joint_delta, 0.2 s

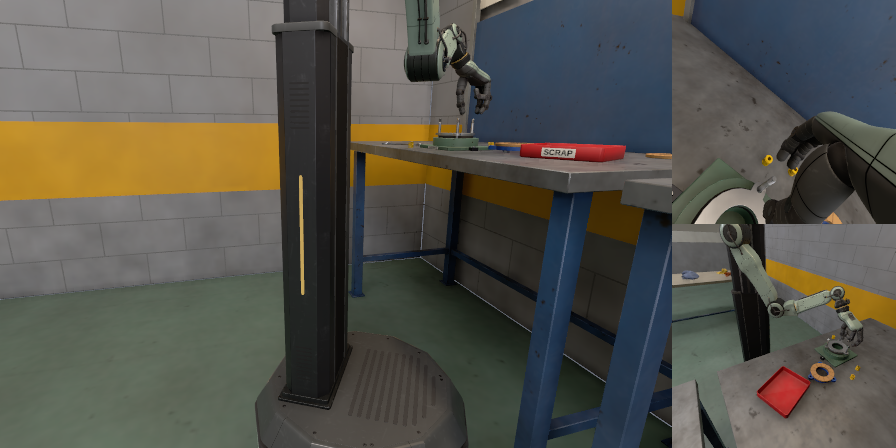R joints -79 24 92 -27 -87 39, 278 606 1000, 4 2 -100, 83 56 4, 54, tips 19 19 148, 31 93 150, 9 92 149, -13 48 79. Torso joints 746. Base. Camera 151 -890 942, -24 94 -26, 97 25 1

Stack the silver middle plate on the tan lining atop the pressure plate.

R493487452483547554501t500499501i500500500m500500500r500500500 B500500500
